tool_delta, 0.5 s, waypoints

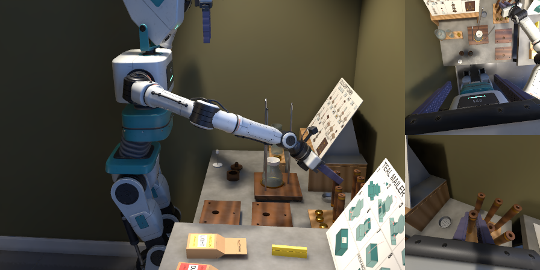R 467 678 1363, 76 64 10, 14 0 -99, 22. L 13 205 1706, 0 100 0, -5 0 -100, 128. Base. Camera 1555, -1 34 94, 100 3 0

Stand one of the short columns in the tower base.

R608423371535500471491 L500500500 B500500500
